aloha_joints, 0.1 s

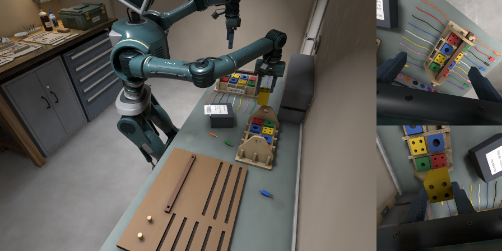R joints 92 25 -76 56 -97 104 135, 602 -214 1080, 0 0 -100, -96 26 0, 43. L joints 110 28 -87 88 -72 103 -118, 468 111 1163, 0 0 -100, 0 100 0, 110. Torso joints 427. Base. Camera 345 -1076 1599, -7 76 -65, 100 6 -3
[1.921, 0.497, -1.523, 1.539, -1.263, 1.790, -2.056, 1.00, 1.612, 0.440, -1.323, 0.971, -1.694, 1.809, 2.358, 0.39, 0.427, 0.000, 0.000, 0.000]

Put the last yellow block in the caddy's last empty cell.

[1.922, 0.495, -1.523, 1.540, -1.263, 1.790, -2.054, 1.00, 1.612, 0.444, -1.321, 0.975, -1.693, 1.809, 2.359, 0.30, 0.427, -0.008, -0.026, -0.022]
